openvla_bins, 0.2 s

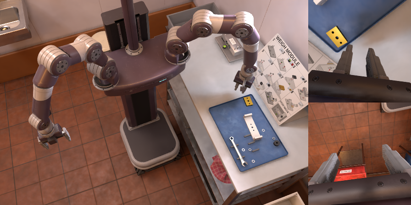R -451 184 1363, 4 50 87, 93 -34 15, 94. L 481 -75 1629, 3 49 87, -87 -42 27, 32. Base. Camera 1496, -4 -50 -87

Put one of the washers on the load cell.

128 128 128 128 128 128 255 127 164 114 130 138 147 86 128 128 128
